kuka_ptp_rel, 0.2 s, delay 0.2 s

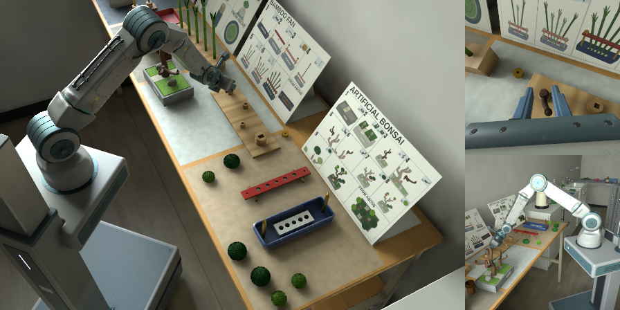R joints 34 52 9 99 -12 -12 -1, 678 -280 65, 65 -19 -73, -29 -96 -1, 29. Torso joints 514. Base. Camera -539 -732 1214, 60 21 -77, 34 -94 1

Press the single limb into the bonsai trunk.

PTP_REL {A1 -0.05, A2 0.19, A3 -0.01, A4 -0.32, A5 0.01, A6 0.13, A7 0.00}
